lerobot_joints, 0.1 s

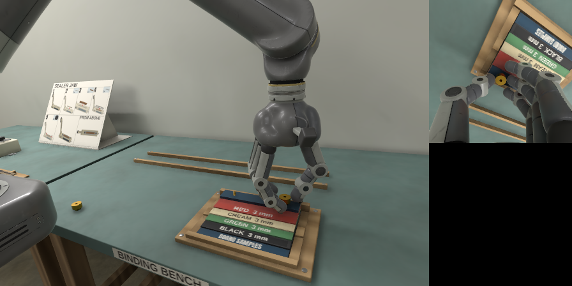R joints 18 37 -50 106 18 63 148, 354 -437 57, 0 0 -100, -38 93 0, 22, tips 0 -23 176, 30 16 177, 0 23 179, -30 17 177. Torso joints 619. Base. Camera -72 -487 302, 87 38 -31, 38 -92 -8
{"j1.pos": 17.7, "j2.pos": 36.8, "j3.pos": -49.8, "j4.pos": 105.8, "j5.pos": 17.6, "j6.pos": 63.0, "j7.pos": 147.6, "grip.pos": 15, "thumb_x.pos": 0.0, "thumb_y.pos": -22.5, "thumb_z.pos": 175.6, "index_x.pos": 30.3, "index_y.pos": 16.2, "index_z.pos": 176.7, "middle_x.pos": 0.0, "middle_y.pos": 22.9, "middle_z.pos": 178.7, "ring_x.pos": -30.3, "ring_y.pos": 17.1, "ring_z.pos": 177.1, "t1.pos": 618.8, "forward.pos": 0.0, "left.pos": 0.0, "turn_left.pos": 0.0}

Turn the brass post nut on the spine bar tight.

{"j1.pos": 17.7, "j2.pos": 36.8, "j3.pos": -49.7, "j4.pos": 105.8, "j5.pos": 17.5, "j6.pos": 63.0, "j7.pos": 147.4, "grip.pos": 19, "thumb_x.pos": 0.0, "thumb_y.pos": -26.2, "thumb_z.pos": 175.6, "index_x.pos": 30.3, "index_y.pos": 22.7, "index_z.pos": 177.7, "middle_x.pos": 0.0, "middle_y.pos": 25.3, "middle_z.pos": 179.0, "ring_x.pos": -30.3, "ring_y.pos": 23.2, "ring_z.pos": 178.0, "t1.pos": 618.8, "forward.pos": 0.2, "left.pos": 0.0, "turn_left.pos": 0.0}
